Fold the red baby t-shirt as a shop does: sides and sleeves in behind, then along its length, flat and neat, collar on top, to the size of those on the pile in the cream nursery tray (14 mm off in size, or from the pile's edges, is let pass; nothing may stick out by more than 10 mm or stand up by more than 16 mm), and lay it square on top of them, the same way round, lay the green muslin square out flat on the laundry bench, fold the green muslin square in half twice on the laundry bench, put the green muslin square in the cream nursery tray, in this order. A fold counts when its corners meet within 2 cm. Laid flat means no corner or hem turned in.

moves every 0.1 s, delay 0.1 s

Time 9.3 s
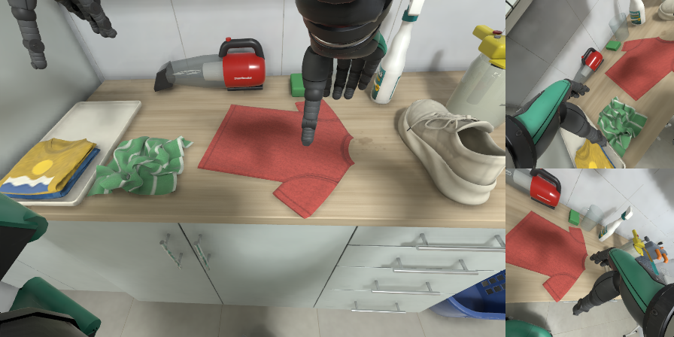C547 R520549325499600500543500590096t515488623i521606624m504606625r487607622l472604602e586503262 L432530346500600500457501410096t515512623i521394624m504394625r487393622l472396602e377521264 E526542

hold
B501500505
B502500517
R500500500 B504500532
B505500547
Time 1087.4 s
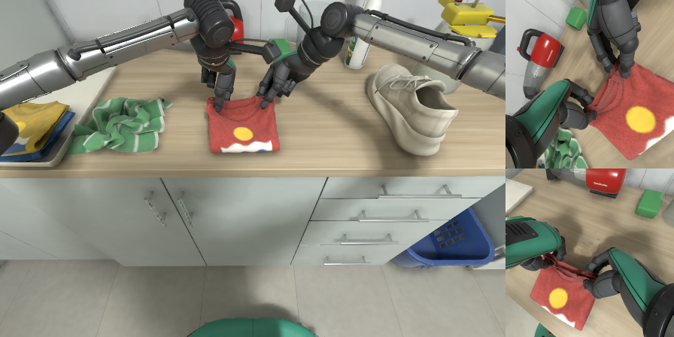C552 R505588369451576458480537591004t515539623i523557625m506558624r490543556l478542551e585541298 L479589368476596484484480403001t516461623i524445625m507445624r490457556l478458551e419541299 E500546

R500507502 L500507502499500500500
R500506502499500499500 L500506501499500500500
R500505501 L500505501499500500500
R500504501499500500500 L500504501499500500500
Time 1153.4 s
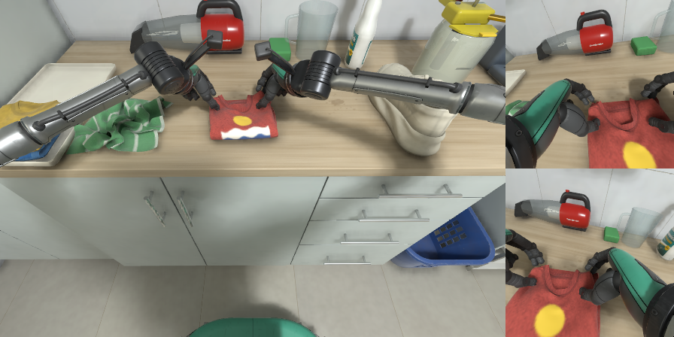C553 R505593381452585519513485598037t516521624i524574626m506574625r490540566l479539559e590542294 L473595380539590518538502408037t516478624i524426625m507426625r490460565l479461559e404559286 E500546

R501500498500500501500t500501500i500499500m500499500r499500500l499500500 L501500498t500493499i499504500m500504499r500500498l500500498
R500500498501499501500t500507498i500495499m500496499r500500499l500500499 Lt500498500i500503500m500504500r500500501l501500500
R500500498t501513497i500492499m500493499r500500498l500501498 L501500498501501501500t500498500i500502500m500502500r500500501
R500500497502500500500t501518495i499490498m500491497r500500497l501501497 L501500497t500492498i500505499m500504499r500500499l500500499
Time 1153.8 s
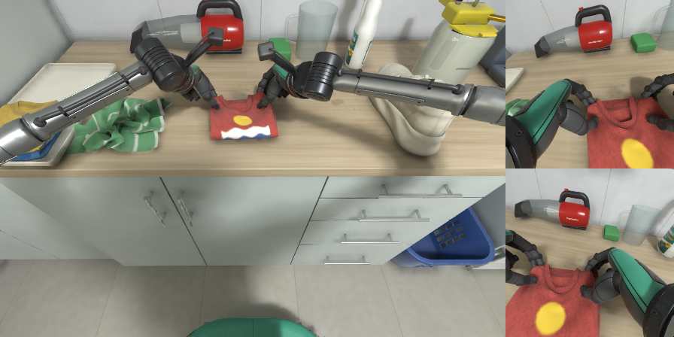C552 R505594381450585519513486598031t516525624i524570625m506571625r490540565l478539559e591543294 L473595379539591516538500408027t516473623i523430625m507431624r490460565l479461558e405558287 E500546

R500500497503500500500t501515496i499492498m500492498r500500497 L501500497t501483496i499509498m499508498r500500497l500500497
R500500497t500510498i499494499m500494499r500500497l501501498 L501500498t501484496
R500500497502500501500t500505499i500495499m500495499r500500497l500501498 L501500498501501500500t501489497i499507499m500507498r500500497l501499497
R500500497503500500500t500504499i500496499m500496499l500500498 L501500497t501494498i500505499m500505499r500500497
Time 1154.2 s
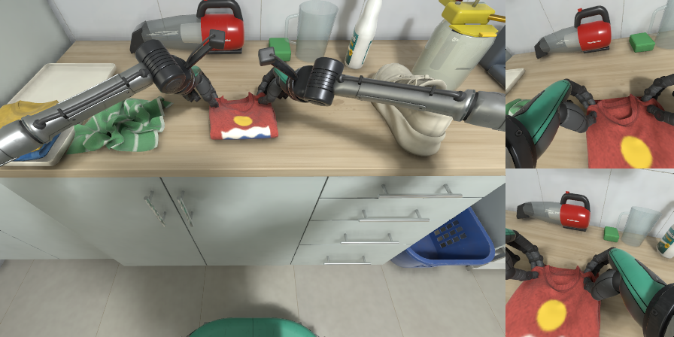C552 R505594380450584521513483598002t517543619i523560623m506561622r490540562l479540556e592544293 L474595378539591516537501407007t516460620i523438623m506438623r490460563l479461557e404558286 E500546

Rt500501500i500497500m500497500r500501497l500500498 Lt500496499i500504499m500504499l501499498
R500499499t499497502i500499501m500499501l500501498 Li500504500m500503500r500500497l500500498
Rt499495502i500500501m500501501r500501498l500501498 Lt500499500i500502500l500500498
Rt499495502m500501501r500501498l500501498 Lt499501502m500501501r500499497l500500498
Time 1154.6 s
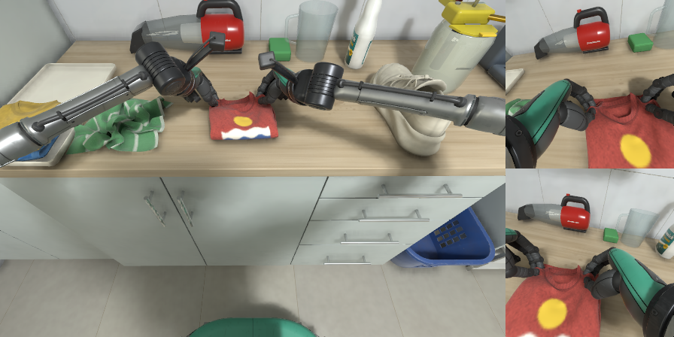C552 R505594379450583523513481597000t516543620i523558624m506559623r490541558l478541553e593545292 L474595378539591517536502407000t517456619i523442623m506442622r490460560l479460554e404559286 E500546

Rt499496502r499501500l500500499 Lt499503502i500500501m500500501l500499498
Rt500496502i500501501r500501501l501499501 Lt499505502m500499501
Rt500497501m500501501r500500503l501499503 Lt499505502m500499501r499498500l500499500
Rr500499503l501499503 Li501500500r499499501l500500502
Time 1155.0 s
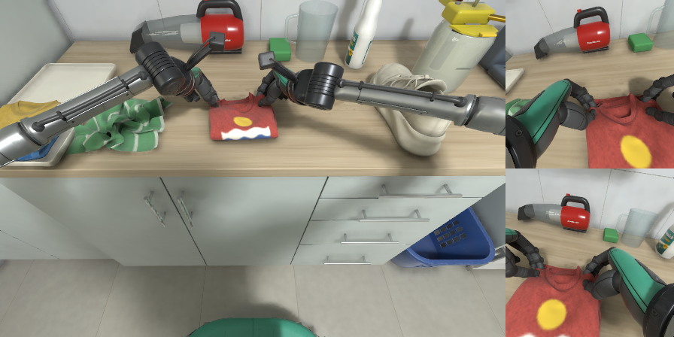C553 R505594379450583523513481597006t515537623i523558624m506560624r490542557l478541552e593545292 L474595378539591517536502407002t516459622i523442624m506442623r491459557l479459552e404559286 E500546

Rm500500501r500499503l500499503 Lt500503501i501499500r500500502l500501503
Rt500498501r500499503l500499503 Lt500502501r500501503
Lt500502501r500501503l501501503
Rr500500502 Lt500502501m500499501r500501503
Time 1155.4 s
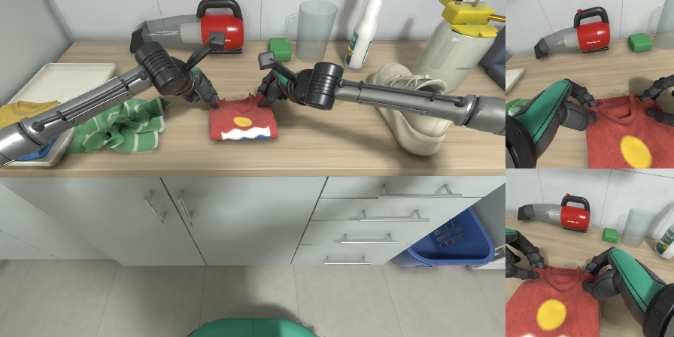C553 R505594379450583523513481597009t515535623i523559625m506560625r490541561l479540556e593545292 L474595378539591517536502407007t515463623i524441625m506441624r490459559l478460554e404559286 E500546

Rl500500501 Lr500500503l501501502
Rr500500501 Lr500500502l500500502
Rr500500501
Lr500500501l500500501
Rl501500501 Lt500501500
Ri501500500r500500501 Lr500500501
R500500498501501500500t500499500i501501500m500501500 L500499499t500502500i500499501l500500501
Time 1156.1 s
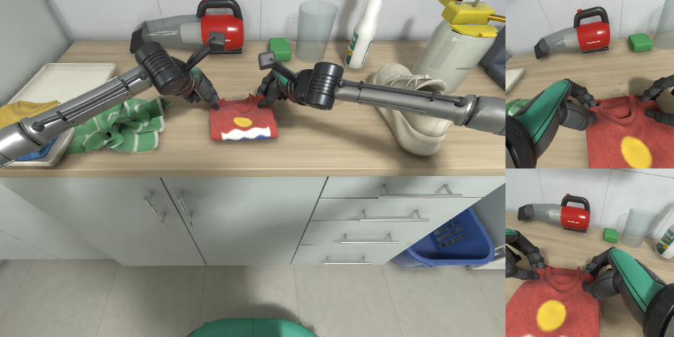C553 R505594379450583523513481597010t515534624i523559625m506560625r490541564l479539558e593545292 L474595378539591517536502407009t515465624i524441625m506440625r490459564l479461558e404559286 E500546

R500500497502501500500r500500502l500500501 L501499498502501500500r500500502l500500502
R499500497503500500500 L501499497503501500500
R499500497503500500500t500501500 L501499496504501501500t500498501i500503500m500502500
R499499496503500500500t500508498i499497499m500496499r500500499 L501499496506501501500t500495499i499504499m500503499l501500500
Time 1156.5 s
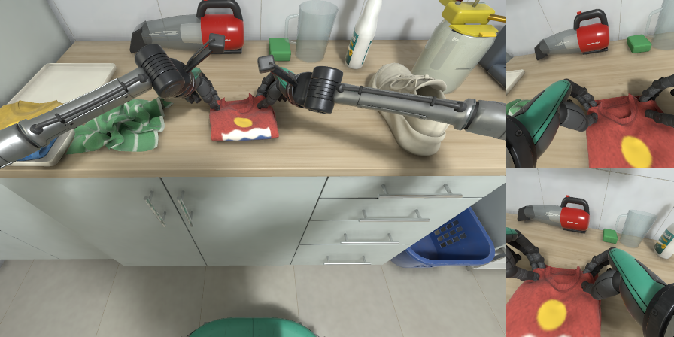C553 R505594378450583526514478597011t515534624i524560625m506561625r490541566l479539559e594546292 L474595377539590519536504407011t515466624i524440626m506440625r490459565l478461559e403559285 E500546

R500499496503499500500t501515495i498493498m500493497r500500497l500500497 L501500496508501501500t501487496i499507497m500506497r500500497l501500497
R500500496503498499500t502518493i498491497m500491496 L502500495511500502500t502481492i498510496m500510495
R500500497503498499500r500500497l501500497 L502499495511500502500m500508497r500500497
R499500498502499500500i499494498r500500497l501501498 L501499498507501501500t501487495r500500497l501500498
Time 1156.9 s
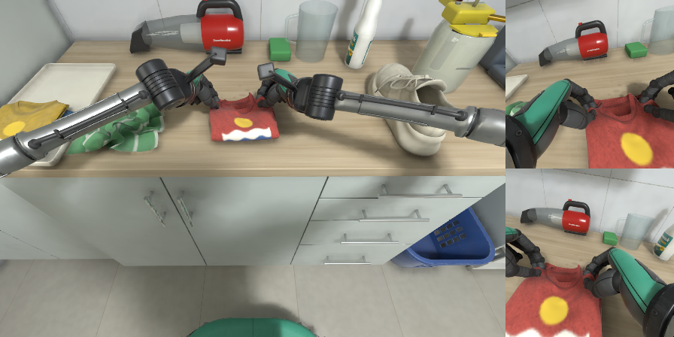C553 R505594377450582529512474596000t516542622i523556624m506557623r490541563l479539557e595547291 L475595376537588529534516408000t516459622i523445624m506445623r490459563l479461557e401561282 E500546

Rt501511496l501501498 Ll501500498
Rm499494498r500500497l500500498 L500500500500500500500r500500497l500500498
R500500500t501512496i499493498l500500498 Lt501486494m499506497r500500497l500500498
Rr500500497l500500498 Ll500500498
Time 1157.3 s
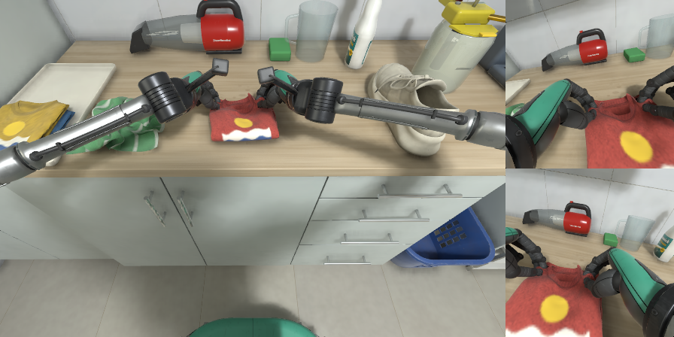C553 R505594376450581530511472595000t516543622i523556624m506557624r490541560l479540554e595548290 L475595375536587534534522408000t516459622i523445624m507446624r490459561l479461555e400562281 E500546

Rm500493497l500501498 Lr500499497l500499498
Rt502513495i499492497r499501498 Ll500499498
Rm500492497l500501499
Rr500501499l500501499 Lr499499499l500499499
Rr500501499 Ll500499499
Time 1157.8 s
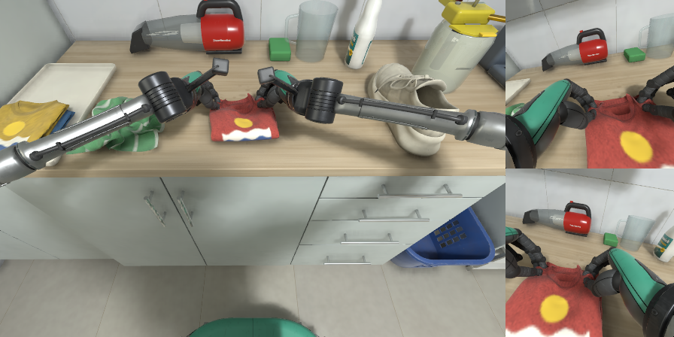C553 R505594376450581530511472595000t516543622i523555625m507556624r490542557l478542551e595548290 L475595375536587534534522408000t516459622i523445624m506446624r490458557l478459551e400562281 E500546

Rt501514494 Lr499499499
Ri498492497r500501499 Lr500499499
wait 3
R500497501 L500497500
R500495502 L500495501
R500493503 L500493503
R500493503 L500493503e501494504
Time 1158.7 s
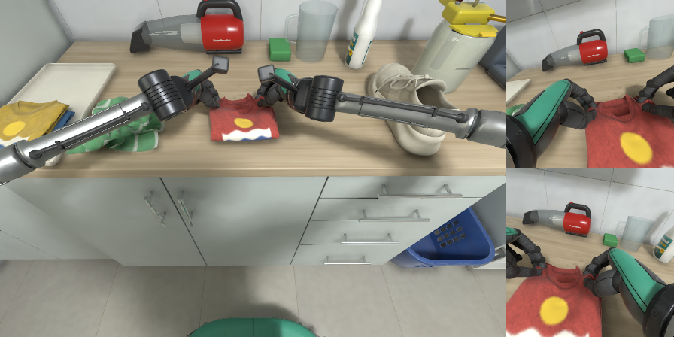C553 R505593377450582530511472595000t516543622i523555625m507556624r490543556l478542551e595547290 L475594376536587534534522408000t516459622i523445624m506446624r490457556l478459551e400562281 E500546

R500492503 L500492503
R500492503 L500492503
R500493502 L500494502
R500495502 L500495502
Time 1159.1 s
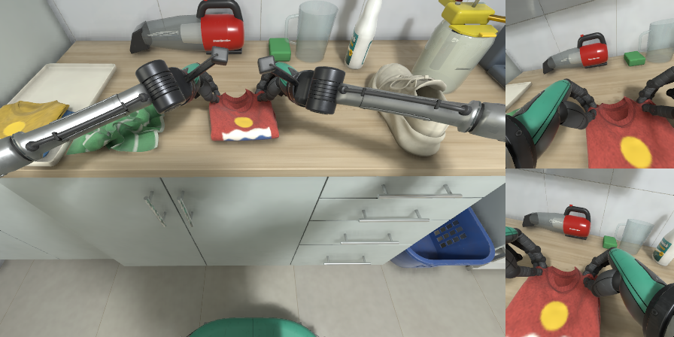C552 R504590378450581530511472595000t516543622i523555625m507556624r490543556l478542551e595546291 L475591377536587534534522408000t516459622i523445624m506446624r490457556l478459551e400560283 E500546

R501497501 L500496501
hold
R500499500
hold
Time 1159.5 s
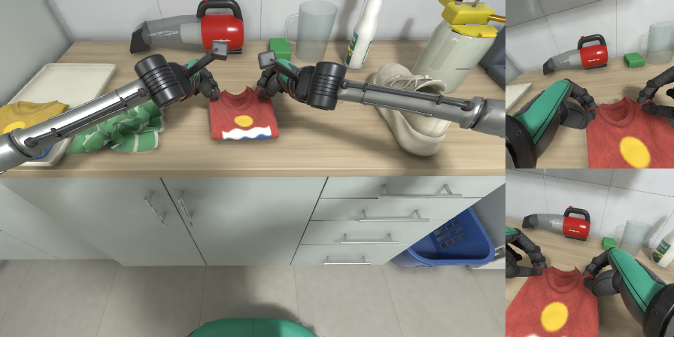C552 R505588379450581530511472595000t516543622i523555625m507556624r490543556l478542551e595545291 L475589378536587534534522408000t516459622i523445624m506446624r490457556l478459551e401559283 E500546

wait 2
R501497500499500500500 L500497500499500500500
R502494501498499500500 L500495501
R503493501496499500500 L500493501498501499500
R503493502495499500500e500486502 L500492501497502499500
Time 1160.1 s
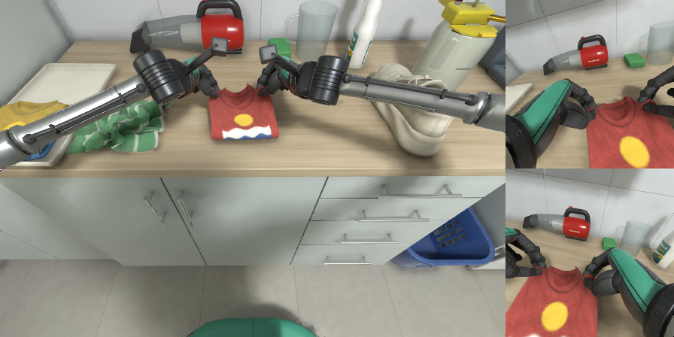C552 R505587379450582527511474596000t516543622i523555625m507556624r490543556l478542551e595544291 L475588378536587533534521408000t516459622i523445624m506446624r490457556l478459551e401559283 E500546

R503491502495499500500 L500490501
R503489502495499500500 L501490501497501499500
R503490503494499499500 L501490502497501499500
R503489504494499499500 L500489503497502499500
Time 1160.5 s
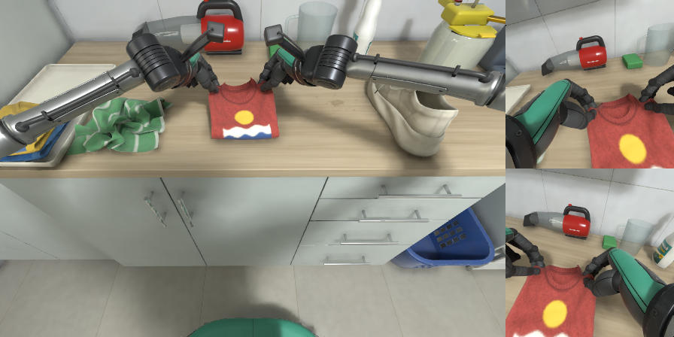C552 R506583380449584520509482598000t516543622i523555625m507556624r490543556l478542551e595539292 L475584378538588528532516407000t516459622i523445624m506446624r490457556l478459551e401557285 E500546

R502489504495499500500 L499490503496501499500
R502490504496500500500 L500490503496500499500
R502490503496500500500 L500490503496500499500
R502490503496500501500 L500491504496500499500
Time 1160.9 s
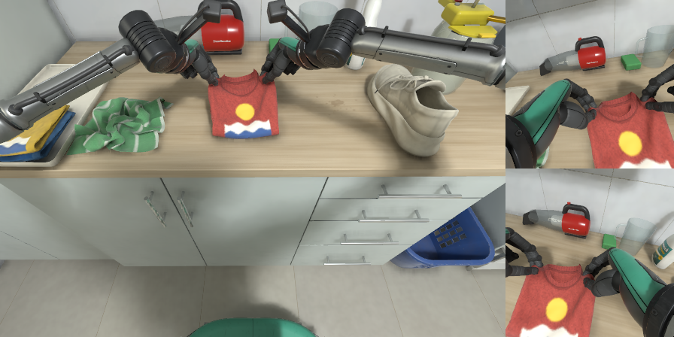C552 R507579381450585513508490599000t516543622i523555625m507556624r490543556l478542551e594535293 L475580379540589523531510405000t516459622i523445624m506446624r490457556l478459551e402555286 E500546

R502491504497500500500 L500491504497500499500
R502492504497500500500 L500492504497500499500
R501493503497500500500 L500493503497500499500
R501494503497500500500 L499494503
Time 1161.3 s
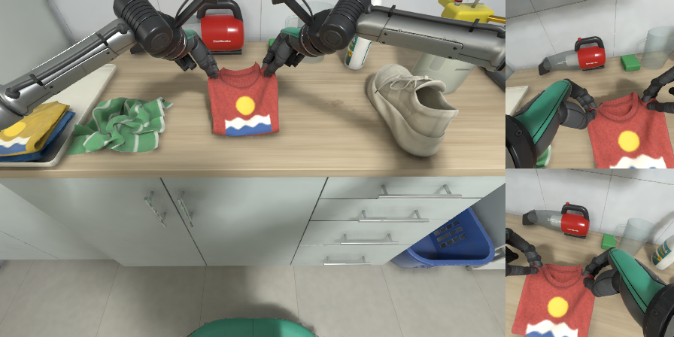C552 R508576383449586509508495600000t516543623i523555625m507556624r490543556l478542551e592532294 L475576381542589518531505405000t516459622i523445624m506446624r490457556l478459551e404553288 E500546

Re498495501 L500497501499500500500
hold
hold
hold
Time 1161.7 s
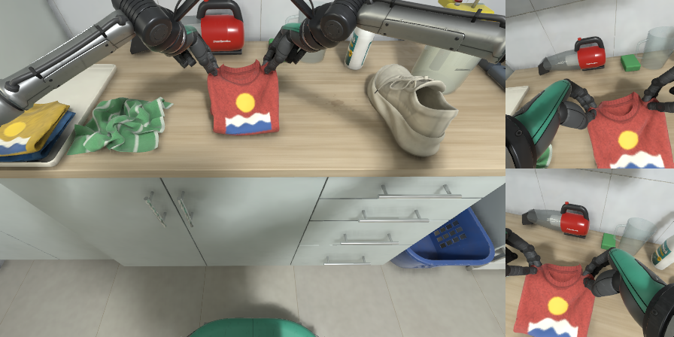C552 R508575383449586507508497600000t516543623i523555625m507556624r490543556l478542551e592531295 L475575382542589517531504405000t516459622i523445624m506446624r490457556l478459551e405552289 E500546

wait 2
R501502501499500500500 L500502502499500499500
R501504503497500501500 L500504504497501499500
R500506505496500501500 L500506506496501499500
R500507506495500500500 L500507507495501499500
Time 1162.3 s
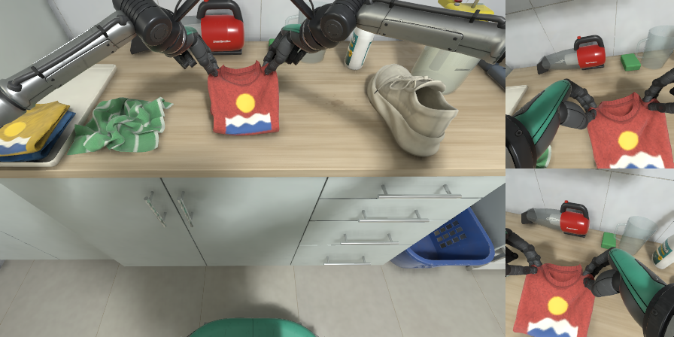C552 R508575384449586505508499600000t516543623i523555625m507556624r490543556l478542551e591531295 L475576382543589515530501405000t516459622i523445624m506446624r490457556l478459551e405552290 E500546

R500509506494499500500 L500508507495502498500
R500509506494499500500 L500508507495502498500
R501510506494500500500 L499510507494502498500
R501510505494500500500 L500510507494502498500
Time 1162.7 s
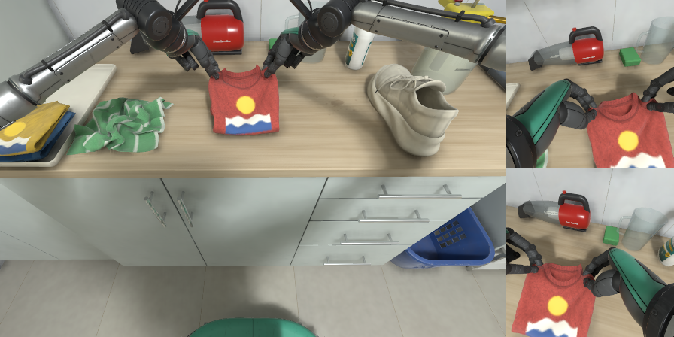C552 R508579386448586497507507599000t516543623i523555625m507556624r490543556l478542551e587533297 L475580385545589507528493404000t516459622i523445624m506446623r490457556l478459551e409552292 E500546

R500512505494499501500 L500511507493502499500
R500512506493499501500i499492497 L501512506493502499500
R501513506492499500500 L500513506493501498500
R501513506493499500500 L499514506493501498500
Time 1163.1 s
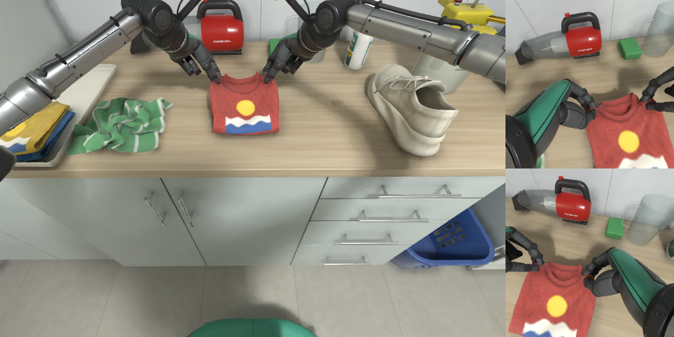C552 R508585388448584488506518598000t516542623i523555625m507556624r490543556l478542551e581536299 L476585388548588496525482405000t516459622i523445624m506446623r490457556l478459551e414552294 E500546

R500512505494500500500 L500512505494502499500
R500511504494500500500 L500510504495502499500
R500508502495500500500 L500508502496501499500
R500508501497500500500 L500508501496500499500
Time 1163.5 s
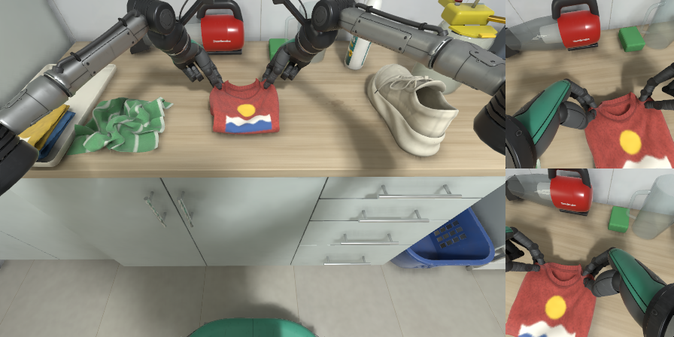C552 R508590390447582479505528596000t516542623i523555625m507556624r490543556l478542551e574539302 L476591390550586486522472406000t516459622i523445624m506446623r490457556l478459551e419552297 E500546

R500506500498500500500 L500506501497500499500
R500505501497500500500 L500505501498501500500
R500504501 L500504501498501500500
R500503500498500500500 L499503500498500500500
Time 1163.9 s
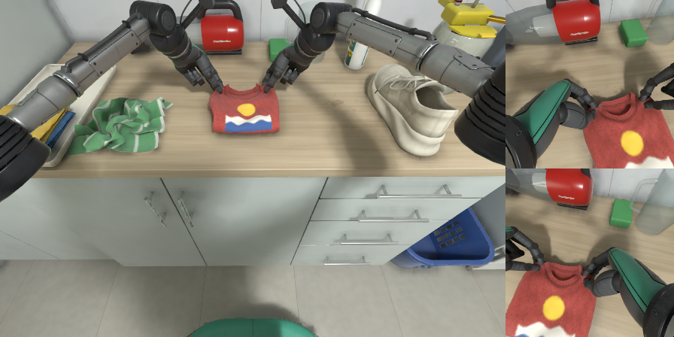C552 R508593391447581475504532594000t516542623i523555625m507556624r490543556l478542551e570540302 L476594390550584482520468408000t516459622i523445624m506446623r490457556l478459551e422552298 E500546

L500501500499500500500
hold
R500500500
hold
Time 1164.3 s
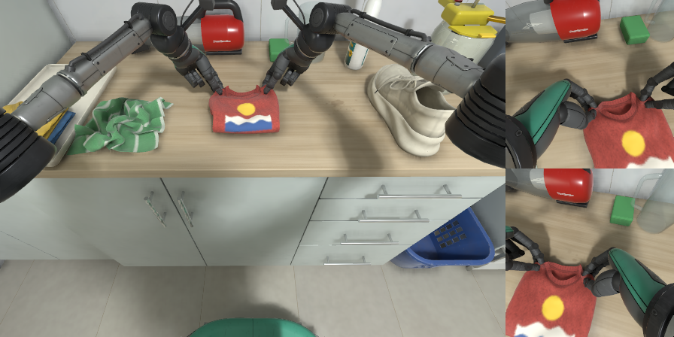C552 R509594391447581473504534594000t516542623i523555625m507556624r490543556l478542551e568541303 L476595390551584480520466408000t516459622i523445624m506446623r490457556l478459551e423552298 E500546

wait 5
L500499500
hold
hold
hold
hold
R500495499501500500500 L500495498501500500500
R499491498502500500500 L500491497502500500500e491496499
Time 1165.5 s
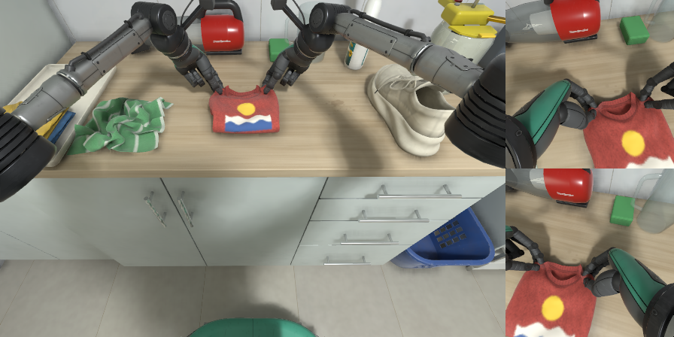C552 R508594391447581473504534594000t516542623i523555625m507556624r490543556l478542551e568541303 L476594390551584480520466408000t516459622i523445624m506446623r490457556l478459551e424552298 E500546

R499489498503500500500 L500489497503500501500
R499489498503500500500e510492498 L500489498503500501500
R499490498504500500500 L500490498503500500500
R499492498504500500500 L500492498504500500500
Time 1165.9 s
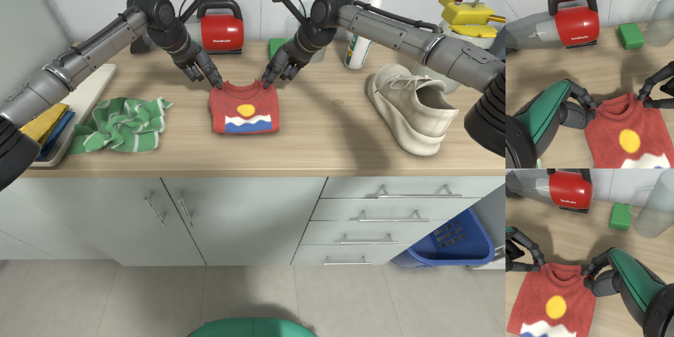C552 R508589390447582477505530595000t516542623i523555625m507556624r490543556l478542551e572538302 L476590389550585484520470407000t516459622i523445624m506446623r490457556l478459551e420551298 E500546

R497495498502499500500 L501495499503501501500
R496498499501498500500
R495501500501498500500 L501501500501501500500
R496502501500498500500 L502502501500501500500
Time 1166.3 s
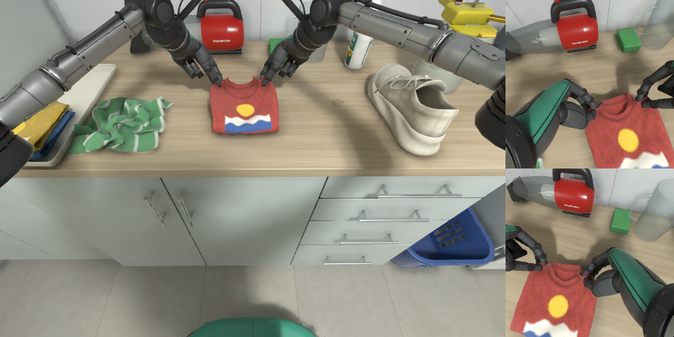C552 R507587390448583479503526596000t516542623i523555625m507556624r490543556l478542551e574537302 L476588389549586486520474406000t516459622i523445624m506446623r490457556l478459551e418550297 E500546

R497503501499498500500 L501503501499501500500
R498504501498499500500 L501504501498501499500
R499506500497499500500 L500507501497501499500
R500507501 L500507501
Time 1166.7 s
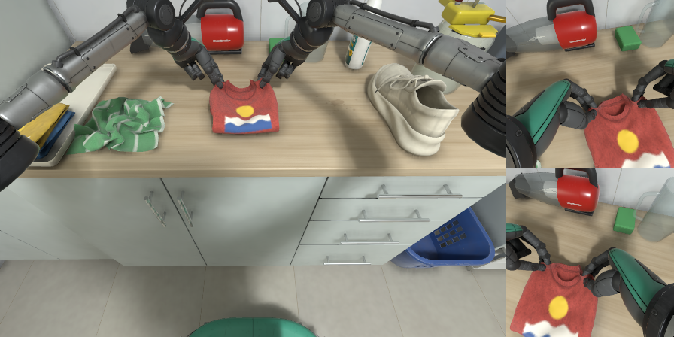C552 R506589390448582476501528596000t516542623i523555625m507556624r490543556l478542551e571538302 L476590390549586484518472406000t516459622i523445624m506446623r490457556l478459551e419551297 E500546

R500508501498500500500 L500508502498500500500
R500508501498500500500 L500508502498500500500
R501508502498499500500 L500507501498501500500
R501507501 L499507501
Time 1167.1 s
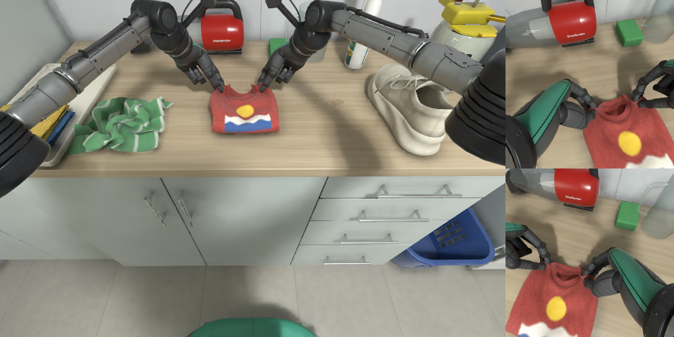C552 R506593390449582473500531595000t516542623i523555625m507556624r490543556l478542551e568540303 L476593390549585481517469407000t516459622i523445624m506446623r490457556l478459551e422551298 E500546

R500504501499500500500 L500504500499500500500
R500501500
hold
hold
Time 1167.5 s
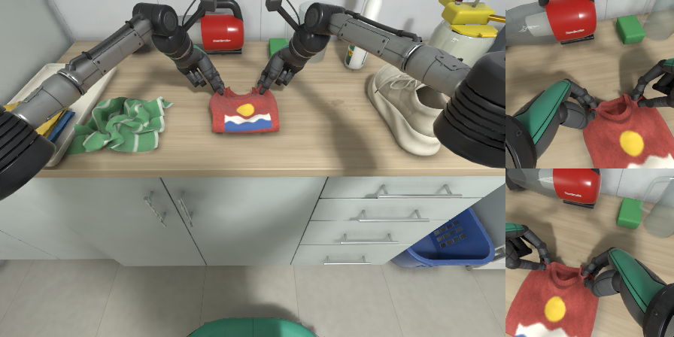C552 R506594391449581472499533594000t516542623i523555625m507556624r490543556l478542551e565541303 L476595390549584479517467407000t516459622i523445624m506446623r490457556l478459551e424552298 E500546

hold
R500500502503500500500 L499501502502500500500t501486495
R501500503505500500500t501509497i499495499m499495498r500500502l500499501 L498502504505500500500t500491497i499504499m500503499r500501502l500501501
R501501503506500500500t500498500i500502500m500501500r500499503l500499503 L498502505506500501500t499502500i500498500m500497500r500502507l501501503
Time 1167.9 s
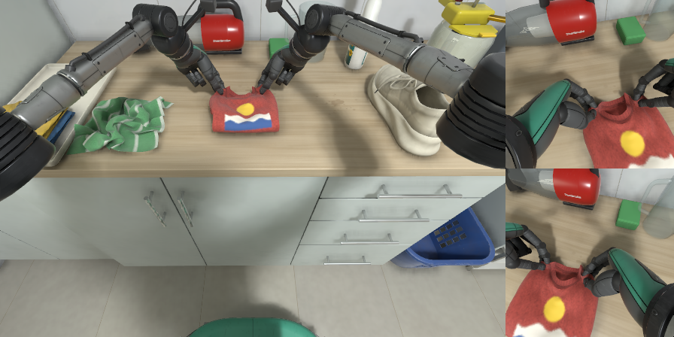C552 R506594391449582474500530595000t516542623i523555625m507556624r490543556l478542551e566541303 L476595391549585481517469406000t516458623i523445624m506446623r490457556l478459551e423552298 E500546

R501501504507500500500t499492502i500504501m500503501r500498508l501497506 L498501504506500501500t499507502i501495501m500494502r500502506l501502507
R501501504507500500500t499485502i500511501m500510501r500499505l501498507 L499501503507500501500t499514502i501489501m500488502l500501505
R500500503508500500500t499490502i500505501m500505501 L499501503509500502500t499509502i501495501m500494502r500500502
R500500503509500500500t500491500i500507500m500507500r500500502 L500500503510500501500t500509500i500493500m500493500r500500502l500500502
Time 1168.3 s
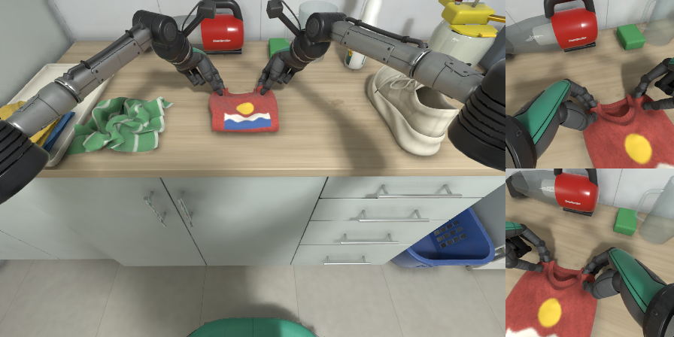C552 R506595393449584483500520598014t515532624i524562626m506562625r490541563l479539558e569542302 L475596393548587490517480404015t515467624i524438625m506438625r490460562l478461557e421554297 E500546

R500500502509500501500t500499500i500501500m500501500r500499503l500500501 L500499503510500501500t500502500i500499500m500499500r500500502
R500501503509500501500t500495500i500506500m500506500r500500502l500500501e510499497 L500500503509501501500t500506500i500494500m500494500r500500502
R500501503509500500500t500499500i500502500m500501500r500500502 L500501503508501501500t500502500i500498500m500498500r500500502l501500501
R500500503507500500500t500494500i500507500m500506500 L499501503506501501500t500507500i500493500m500493500
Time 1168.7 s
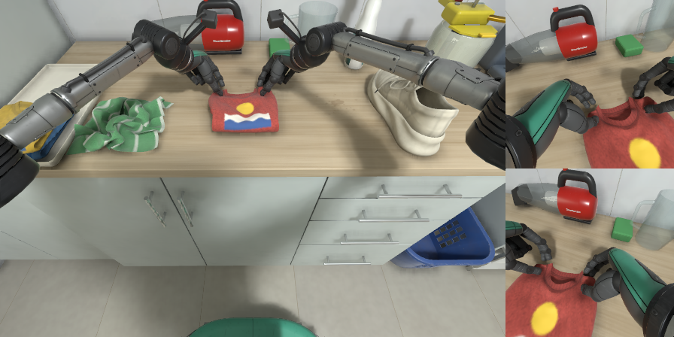C552 R506596395448586494499506600024t515527625i524566626m506567625r490540565l479539559e574542301 L475596395546589502517494402025t515473625i524433625m506433626r490460565l478461559e417556295 E500546

R499501503505500500500t500499500i500501500m500501500 L500501503505501501500t500501500i500499500m500499500
R500500504504500500500t500494500i500506500m500506500 L500500504504501501500t500506500i500494500m500494500
R500500505503500500500t500491500i500508500m500508500 L500500505503500500500t500508500i500493500m500493500
R500500506503500500500t500489500m500508500 L500499506503500500500
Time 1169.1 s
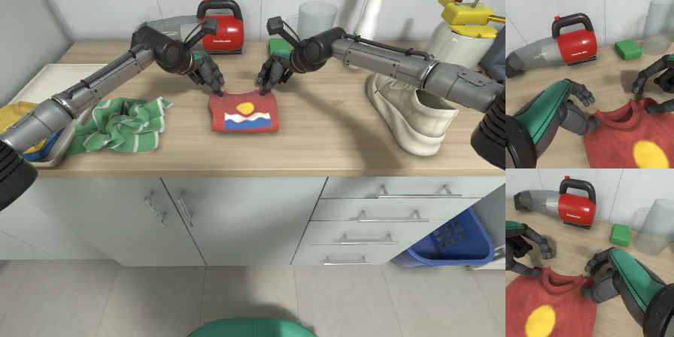C552 R506596397449586501499499600033t515523625i524571626m506571625r490541566l479539560e576543301 L475597397544589508515501401035t515478624i524428625m506428626r490460566l479461559e416557294 E500546

R500499506503500500500t500491500 L500499506504501500500
R499499506504500499500t500494500 L499499506504501501500
R499499505504500499500t500497499 L499500505503500501500i500499500
R500499504504500499500t500499499 L500499504504500500500
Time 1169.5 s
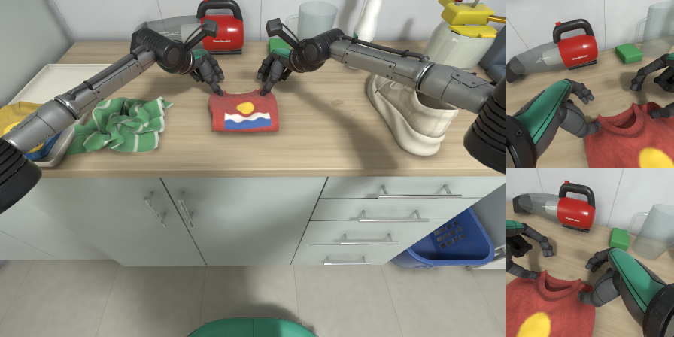C552 R506596400449586505499494600051t515512625i524578626m506578626r490541566l479539560e574543301 L475597400544589512514506401047t515484624i524423625m506422626r490460566l479461559e417557294 E500546

R500499503504500500500t500501499 L500498503504500500500
R500496501503500500500t500502500 L500496501503500500500
R500493500502501499500t500503501 L500494500502500501500
R500490500t500503501 L500491500e496494501
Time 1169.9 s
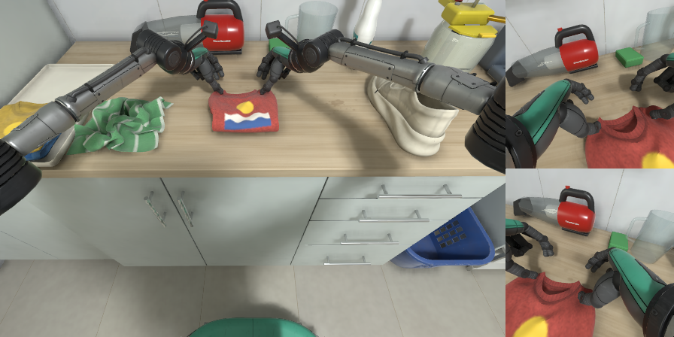C552 R506595401450586509499489599050t515513624i524578626m506578626r490541566l479539560e574543301 L475596401543589516514511402047t515485624i524422625m506422626r490460566l479461559e417558294 E500546

R500488500500500499500 L500488500
R500488500 L500487500499500499500
R499488500499500499500t500501500 L500488500
R500491498 L499491498499500500500
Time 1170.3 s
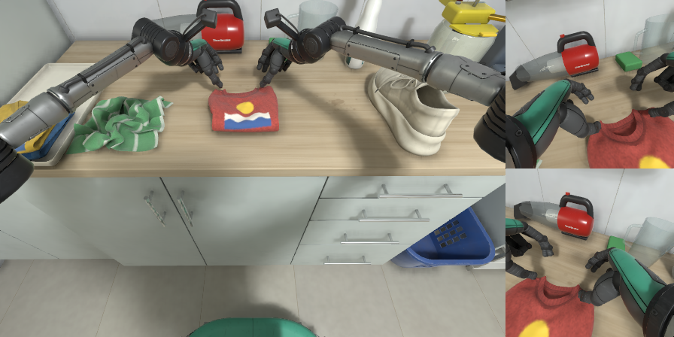C553 R506590401451587510500489599048t515515625i524578626m506578626r490541566l479539560e575541301 L475590401544589516515511402047t515485624i524422625m506422626r490460566l479461559e416555294 E500546

R500492496499500500500 L499493496499501500500
R501493493499499500500e507492498 L500493492
R502493489499499499500 L501493489499501500500
R502494485 L501494486499502500500
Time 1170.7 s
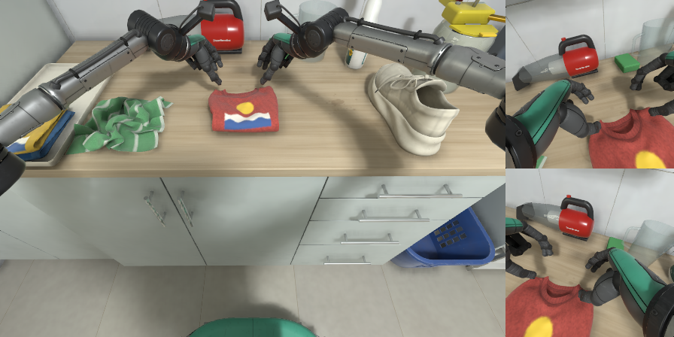C552 R506586399452587508499490600047t515515625i524578626m506578626r490541566l479539560e577538301 L475587399544589515514510401047t515485624i524422625m506422626r490460566l479461559e414554294 E500546

R503495482499499499500 L501495483499502500500
R503495480 L501495480499502500500
R503496478499499500500 L501496479499503500500
R503497476498498500500 L501496477499503500500
